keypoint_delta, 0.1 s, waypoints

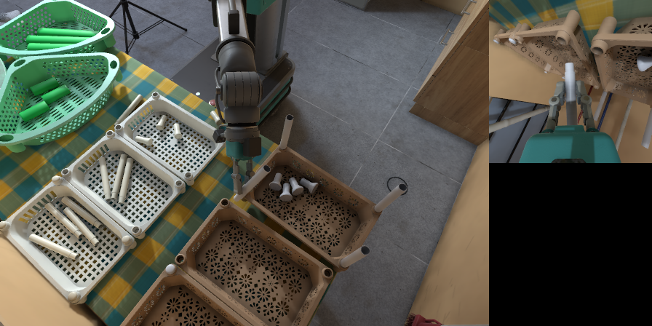R 5 565 255, 3 65 -76, 80 44 41, 15. Camera 688, 1 87 48, 100 -1 0

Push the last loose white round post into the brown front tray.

R500499511513507507493489491
